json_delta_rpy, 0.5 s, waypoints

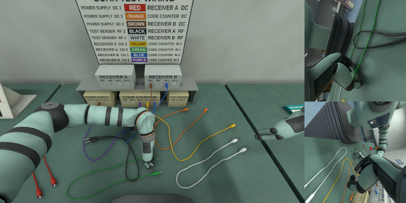R 331 -352 200, 32 12 -94, -33 94 1, 9, tips 15 24 90, 15 54 92, 6 37 62. L 313 -4 0, -3 -34 -94, 99 -10 1, 6, tips 15 -26 90, 15 -51 92, 6 -37 62. Base. Head 0 39. Camera 153 -2 552, 68 0 -73, 0 -100 0

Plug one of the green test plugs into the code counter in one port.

{"right": {"position": {"x": 0.7, "y": -0.1, "z": 0.4}, "rotation": {"roll": -0.1, "pitch": 0.0, "yaw": 0.0}, "thumb": {"thumb_x": -0.1, "thumb_y": 0.1, "thumb_z": 0.0}, "index": {"index_x": 0.3, "index_y": 0.7, "index_z": -0.5}, "middle": {"middle_x": 0.0, "middle_y": 0.2, "middle_z": -0.2}}, "left": {"position": {"x": 0.0, "y": 0.0, "z": 8.0}, "grip": 0.02, "thumb": {"thumb_x": -0.1, "thumb_y": -3.1, "thumb_z": -1.5}, "index": {"index_x": 0.8, "index_y": 5.4, "index_z": -2.3}, "middle": {"middle_x": 0.0, "middle_y": 0.0, "middle_z": -1.4}}, "base": {"forward": 0.1, "left": 0.1, "turn_left": 0.0}, "head": {"pan": 0.3, "tilt": -0.1}}
